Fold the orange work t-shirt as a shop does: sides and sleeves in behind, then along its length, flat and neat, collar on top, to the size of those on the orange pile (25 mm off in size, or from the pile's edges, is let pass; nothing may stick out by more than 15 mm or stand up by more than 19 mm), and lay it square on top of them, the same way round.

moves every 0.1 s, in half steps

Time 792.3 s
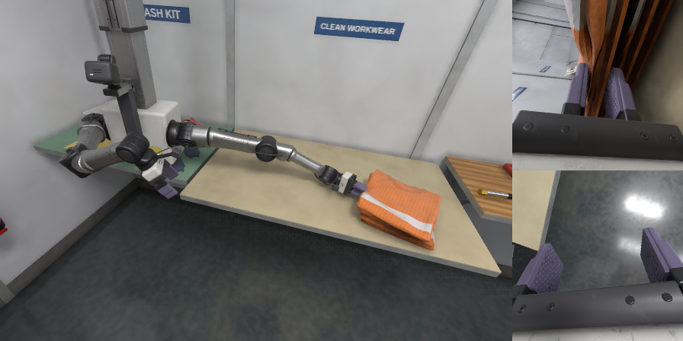C534 R437637421552585511521500402094e345632446 L632674471577504436497600502023e520645510

L494496501
L490496502
L489496505
L488498508
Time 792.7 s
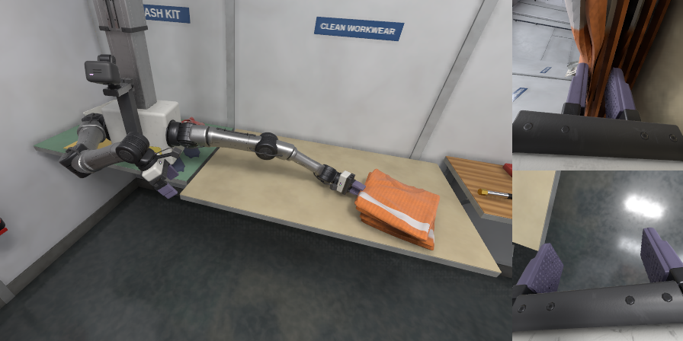C534 R437637421552585511521500402094e345632446 L630673472576504435497600502023e520640507

L489500509
L491500509
L494500505
L496500502
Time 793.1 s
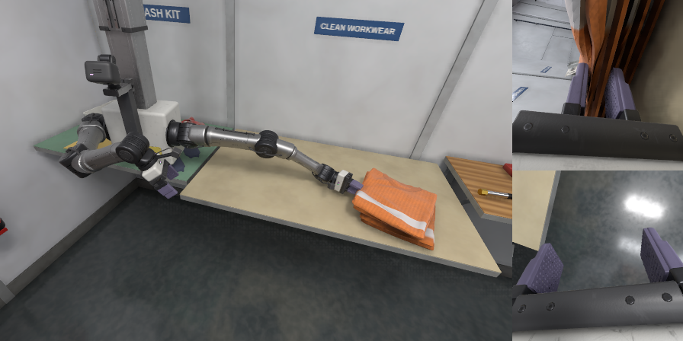C534 R437637421552585511521500402094e345632446 L628673473576504435497600502023e520636504

hold
hold
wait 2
L500498500502500499540
L500498500502500499540
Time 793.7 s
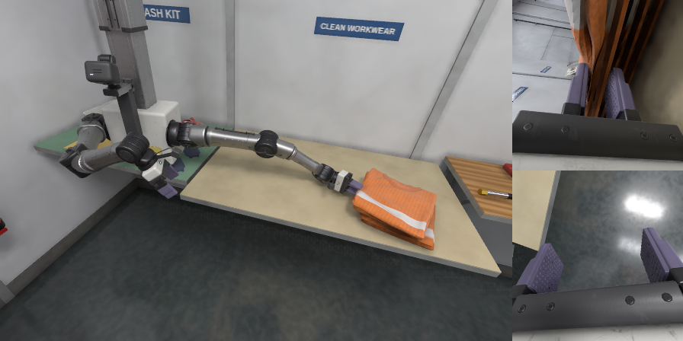C534 R437637421552585511521500402094e345632446 L628673473576504436497600502023e519636503

L500498500502500499540
L500500500501500497540
L500500500499500498540
hold
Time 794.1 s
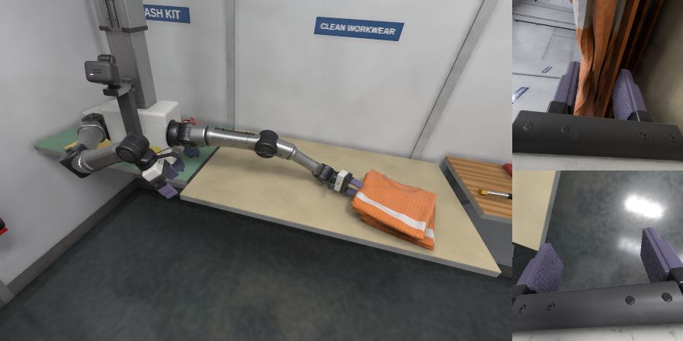C534 R437637421552585511521500402094e345632446 L628673473576504436497600503046e519636503

hold
hold
hold
hold
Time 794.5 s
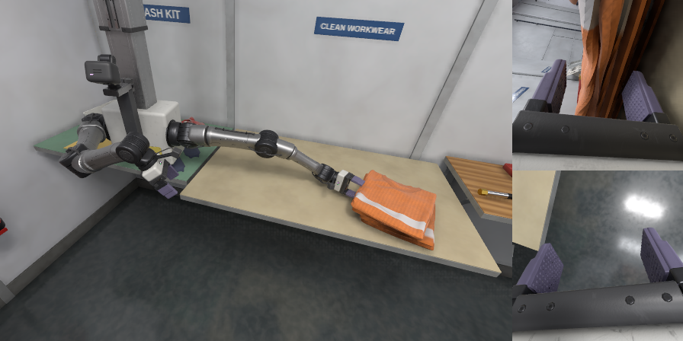C534 R437637421552585511521500402094e345632446 L628673473576504436497600503068e519636503

L500500500500506500500
L500502500501512502500
L501502502501514502500
L500502500500516500500
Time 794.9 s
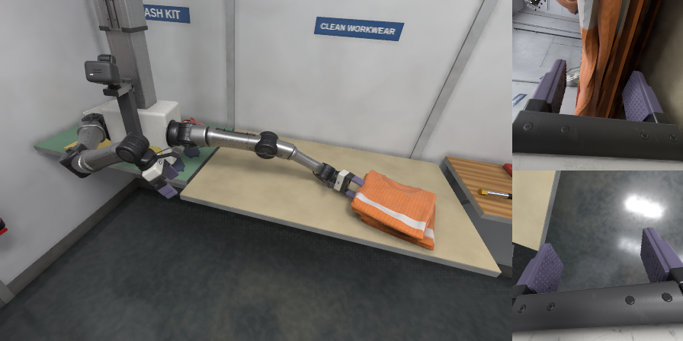C534 R437637421552585511521500402094e345632446 L628673473572504430497600503068e520639507

L499502498500518500500
L501500502500514500500
L500500504
L499500503500502500500
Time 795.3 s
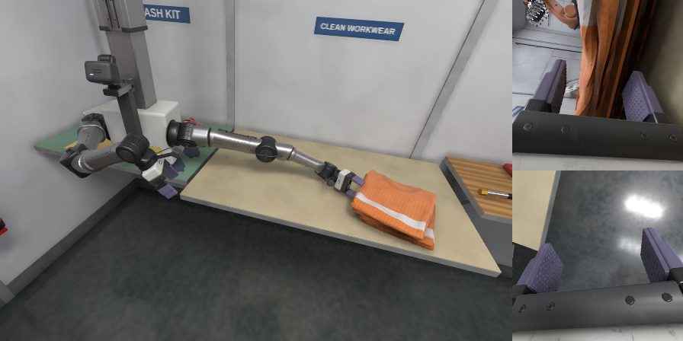C534 R437637422552585511521500402094e345632446 L628674474565504424497600503068e520648513

hold
hold
L500500500500502500460
L500500500499502498460
